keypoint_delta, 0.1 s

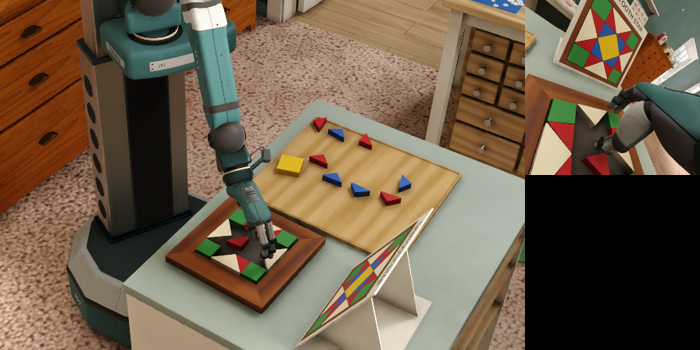R 39 1291 1291, 7 98 -17, 39 -19 -90, 62, tips 15 8 124, 24 85 125, 6 85 125. Base. Camera 1352, 2 65 76, 100 -4 0

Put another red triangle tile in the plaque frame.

R501509501501499495498501504t500500500m500500500 B500500500
